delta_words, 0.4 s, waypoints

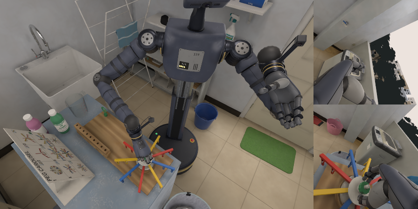R -43 878 389, -2 100 1, 52 2 -85, 38, tips 15 20 124, 23 73 125, 6 73 125, -10 40 65, -22 39 59. L 340 346 298, -68 -4 -73, -68 -33 65, 96, tips 15 12 123, 21 -106 124, 4 -106 125, -13 -107 122, -28 -104 102. Base. Camera 1003, 2 76 65, 100 -2 0

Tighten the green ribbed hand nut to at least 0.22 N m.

R left 2 near 2 ccw 35 tipright 1t500500500i500499500m500500500r500500500l500500500 L right 0 B500500500
